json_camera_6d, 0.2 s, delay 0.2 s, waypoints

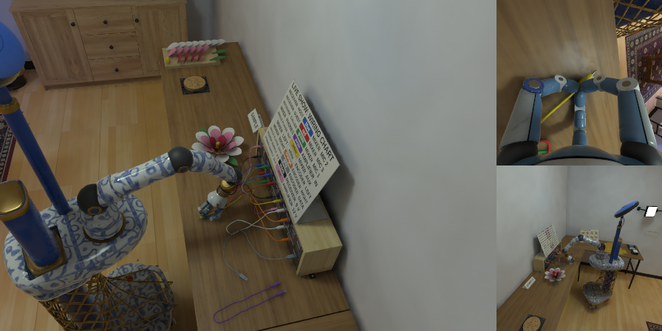R -197 231 1705, -54 73 42, -75 -64 15, 6, tips 0 -10 133, 11 6 131, -9 6 133. Base. Camera 1430, 5 -67 -74
{"arm": {"position": [-0.197, 0.231, 1.705], "rotation": [-0.377, 0.234, -0.896, -0.753, -0.641, 0.149], "gripper": 0.006, "thumb": [0.000, -0.010, 0.133], "index": [0.011, 0.006, 0.131], "middle": [-0.009, 0.006, 0.133]}, "base": [0.000, 0.000, 0.000]}

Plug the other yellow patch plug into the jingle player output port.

{"arm": {"position": [-0.196, 0.216, 1.688], "rotation": [-0.376, 0.233, -0.897, -0.753, -0.641, 0.149], "gripper": 0.000, "thumb": [0.000, -0.005, 0.130], "index": [0.005, 0.003, 0.128], "middle": [-0.002, 0.001, 0.128]}, "base": [0.000, 0.000, 0.000]}
